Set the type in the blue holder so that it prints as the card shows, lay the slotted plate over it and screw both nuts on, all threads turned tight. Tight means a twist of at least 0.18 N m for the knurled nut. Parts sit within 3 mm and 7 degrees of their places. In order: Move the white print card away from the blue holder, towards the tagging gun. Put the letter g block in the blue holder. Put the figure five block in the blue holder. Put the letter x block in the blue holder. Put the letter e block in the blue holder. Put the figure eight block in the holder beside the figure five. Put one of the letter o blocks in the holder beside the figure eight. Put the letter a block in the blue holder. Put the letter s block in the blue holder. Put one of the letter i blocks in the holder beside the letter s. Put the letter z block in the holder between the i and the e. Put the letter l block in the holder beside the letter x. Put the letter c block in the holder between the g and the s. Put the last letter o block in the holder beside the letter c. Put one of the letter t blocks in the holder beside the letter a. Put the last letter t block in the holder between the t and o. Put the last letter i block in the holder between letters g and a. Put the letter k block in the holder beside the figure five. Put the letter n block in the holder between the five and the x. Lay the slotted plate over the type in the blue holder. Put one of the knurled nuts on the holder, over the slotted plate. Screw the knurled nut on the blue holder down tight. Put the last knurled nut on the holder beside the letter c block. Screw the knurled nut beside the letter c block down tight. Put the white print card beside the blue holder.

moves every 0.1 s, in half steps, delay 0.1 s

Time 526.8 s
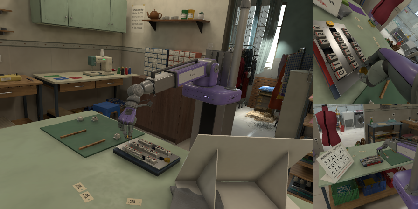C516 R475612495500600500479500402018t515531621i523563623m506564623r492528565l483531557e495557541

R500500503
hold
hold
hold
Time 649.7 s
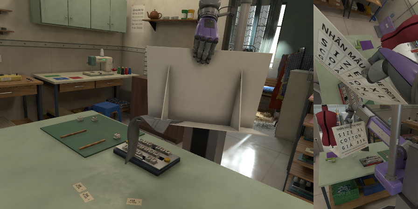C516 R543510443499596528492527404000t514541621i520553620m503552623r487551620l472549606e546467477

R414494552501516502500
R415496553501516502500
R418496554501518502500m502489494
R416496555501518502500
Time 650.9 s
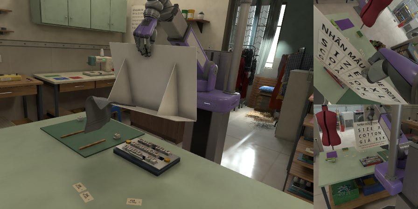C516 R491510476510596526457528414000t514541621i520553620m503552623r487551620l472549606e508468505

R423506558501520502500
R422510559501522502500
R423516560500522503500
R426522558500520503500
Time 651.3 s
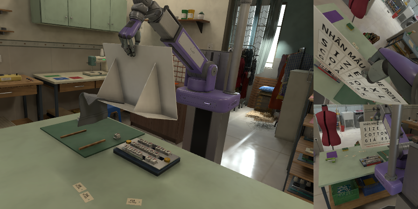C516 R475512488514596525444528422000t514541621i520553620m503552623r487550620l472549606e496469514

R429530556501518502500
R438548544501512502500
R454564528501506502500
R486576501
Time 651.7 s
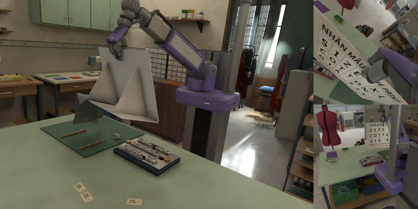C516 R460520499517596522435528429000t514541621i520553621m503552623r487550620l472549606e485475523

R512578476
R531570461
R537560456
R537548456
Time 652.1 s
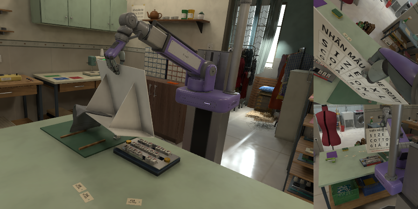C516 R460536496517596523434528430000t514541621i520553620m503552623r487550620l473549606e486489520

R535540460
R530530466
R525522472
R519516479
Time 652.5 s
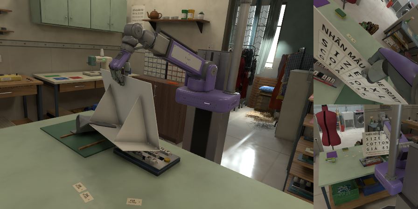C516 R467545487516596523434528430000t514541621i520553620m503552623r487550620l473549606e492497514

R514512482
hold
hold
R500496503
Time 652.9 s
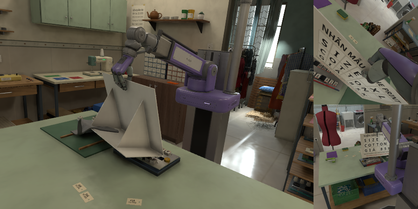C516 R470549483516596523434528430000t514541621i520553620m503552623r487550620l473549606e495500511

hold
hold
hold
hold
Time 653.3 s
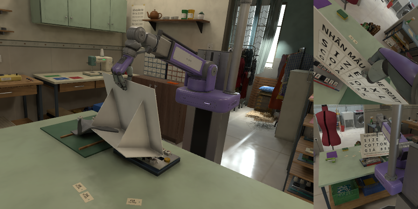C516 R470549483516596523434528430000t514541621i520553620m503552623r487550620l473549606e495500511

R501496502
hold
Rt503533480i500483492
R501498502
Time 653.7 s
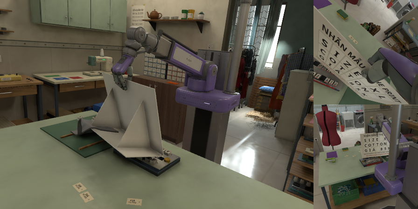C516 R470549483517596523434528430000t514541621i520553620m503552623r487550620l473549606e495500511

hold
hold
Rt503532481i501480492
hold
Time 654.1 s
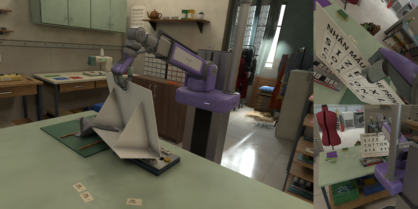C516 R471549483516596523434528430000t514541621i519554621m503552623r487550619l473549606e495500511

hold
hold
hold
hold
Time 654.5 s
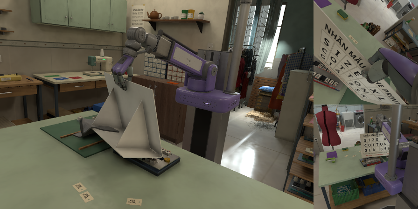C516 R471549483517596523434528430000t514541621i520554621m503552623r487550619l473549606e495500511

hold
hold
hold
hold
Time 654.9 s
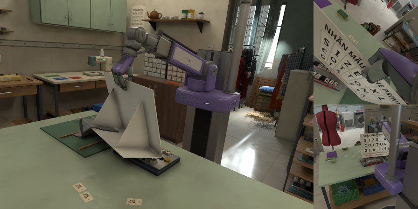C516 R471549483517596523434528430000t514541621i520554621m503552623r487550619l473549606e495500511

hold
hold
hold
hold
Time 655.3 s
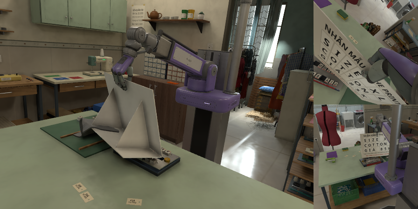C516 R471549483517596523434528430000t514541621i520554621m503552623r487550619l473549606e495500511

hold
hold
hold
hold
hold
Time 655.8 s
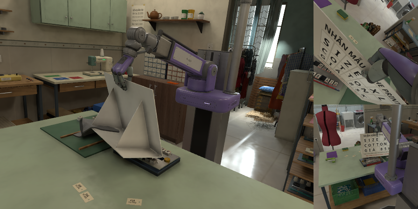C516 R471549483517596523434528430000t514541621i520554621m503552623r487550619l473549606e495500511

hold
R501504502500500497500
R501512502
R501516502
R500514503500498500500
R497512500502498499500
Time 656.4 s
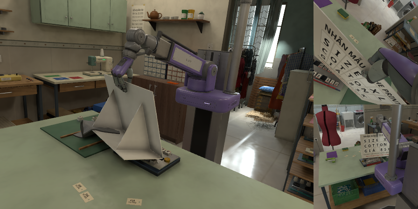C516 R471551483518596523434529430000t514541621i520554621m503552623r487550619l473549606e495502511

R492510496502500496500
R486508491505500494500
R479508485507500493500
R474508481507500490500
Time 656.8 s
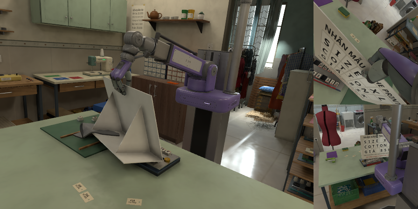C516 R469554482520595525436532430000t514541621i520554621m503552623r487550619l473549606e492504508

R470510479509500489500
R469512478511500487500
R468516476512500486500
R468516476511500485500
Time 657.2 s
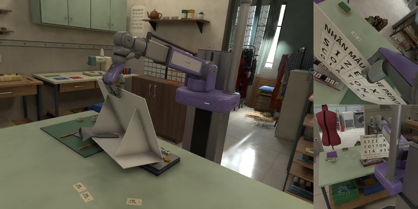C516 R464557478528591531439542433000t514541621i520554621m503552623r487550619l473549606e482505500

R467514475511500485500
R467512475512500486500
R467512472514500485500
R468512469514500485500
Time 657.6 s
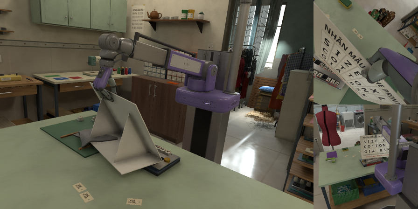C516 R457560472538584539444554437000t514541621i520554621m503552623r487550619l473549606e469507490

R469514471515500487500t502532480i500482492r500498499
R471516474515500487500
R472516475514502485500
R475516479512502486500
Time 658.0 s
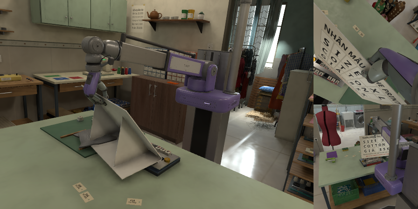C516 R451563466546575547451566444000t514541621i521554621m503552623r487550619l473549606e457511478

R480514482510500490500
R486512488507500493500
R490508493505500494500
R493506497
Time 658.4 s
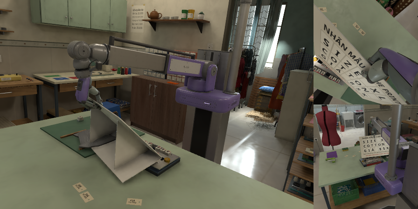C516 R447566462553567553456574449000t514541621i521554621m503552623r487550619l473549606e448514470

R496504501502500499500
hold
R498502504
hold
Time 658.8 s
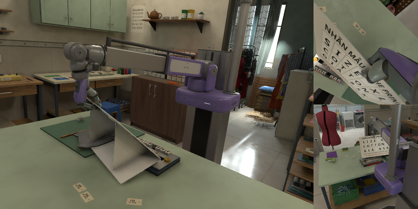C516 R446567461554565554457576451000t515541621i521554621m503551622r487549619l473549606e446515468

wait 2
Rt500518492i500491497m501495498r500499500
Rt499500500i500501500m500501500r500501500
Rt500499500l500501500
hold
Rt499500499i500501500m500501500r500502500l500502500
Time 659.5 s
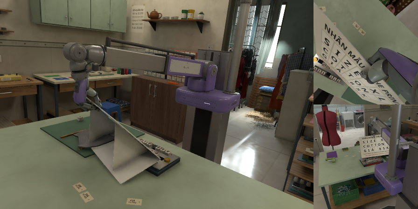C516 R445567461554565554457576451001t515538622i521555621m503552623r487550619l473550606e446516468

Ri500501500m500502500
Rt499497499i500505501m500505500r500505500l500505501
Rt499493500i500508502m500510500r500511500l500512502
Rt500489500i500511501m501511500r501510500l500515502
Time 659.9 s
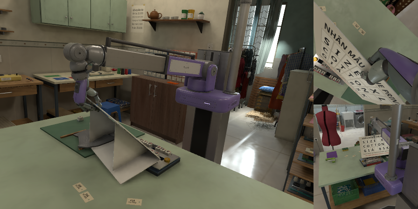C516 R445567461554565554457576451006t515536621i521558622m503556623r487554619l472554607e446516468

Rt500489500i500512501m501512500r501511500l500515501
Rt501490500i500512500m501512500r500512500l499514500
Rt500490500i500513499m500512500r500513500l501510499
Rt500490500i500510499m500511500r500514500l501509499
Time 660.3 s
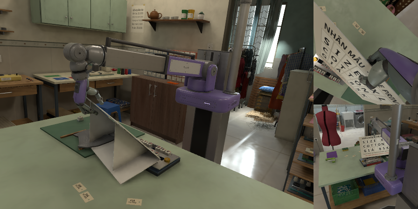C516 R445567461554565554457576451033t515523621i521573623m504571623r487569619l472573608e446516468

Ri500506500l500508499
Ri500502500
hold
R501496502t500496500i500503500m500504500r500504500l500505499
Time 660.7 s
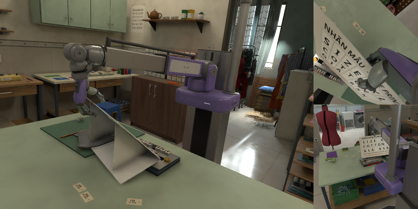C516 R445567461554565554457576451050t515515621i521580623m504580623r488580619l472581606e446516468

R497492500t500495500i500505500m500505500r500505500l500505499
R492488496497500502500i500504500
R490484493496500505500
R487478489494500509500
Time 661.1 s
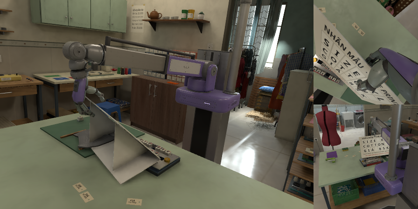C516 R444566460553566553457575450059t514511621i521585623m504585623r488585619l472586605e445515468

R483470487491498511500
R481466487489498513500
R479464485489500515500
R481458484486500518500
